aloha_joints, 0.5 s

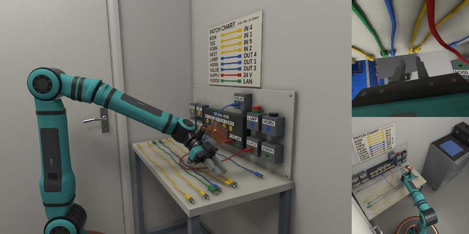R joints 23 -4 122 -68 43 95, 583 -380 47, 24 -79 -56, 96 29 -1, 28. Camera 63 -1054 406, 45 88 -18, 89 -46 -3
[0.409, -0.075, 2.123, -1.193, 0.748, 1.654, 0.25]

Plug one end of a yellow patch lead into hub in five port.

[0.407, -0.036, 2.151, -1.283, 0.741, 1.772, 0.25]
